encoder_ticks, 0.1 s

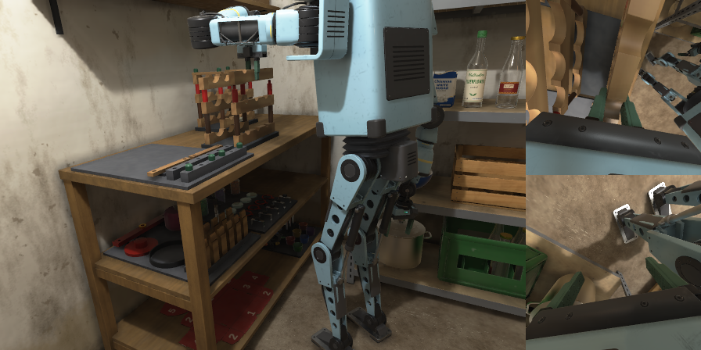R joints -10 17 -45 39 -162 8 -132, -26 -262 432, 6 13 -99, 31 94 14, 110. L joints 99 37 -80 108 94 -100 5, 417 154 1115, 1 0 -100, -91 -42 -1, 24. Torso joints 517. Base. Camera -734 999 1172, 76 -57 -32, -61 -79 -4
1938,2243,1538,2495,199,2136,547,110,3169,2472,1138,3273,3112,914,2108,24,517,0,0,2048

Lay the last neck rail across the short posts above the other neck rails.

1939,2243,1537,2495,200,2136,547,110,3167,2469,1134,3269,3110,913,2107,1,517,0,0,2048
